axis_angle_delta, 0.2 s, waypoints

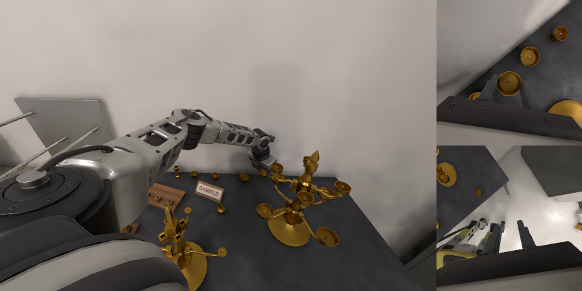R 334 -299 368, 19 7 -98, 35 -94 0, 35. L 622 341 61, 34 -4 -94, -11 -99 0, 45. Base. Head 48 33. Camera 100 66 559, 56 62 -54, 74 -67 0

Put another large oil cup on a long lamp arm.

right position: 0.0 0.0 0.0
left position: -2.8 0.1 2.0; rotation: 0.00 0.00 -1.00 5.5; gripper: 3.5
base: 0.0 0.0 0.0
head: -0.1 0.0
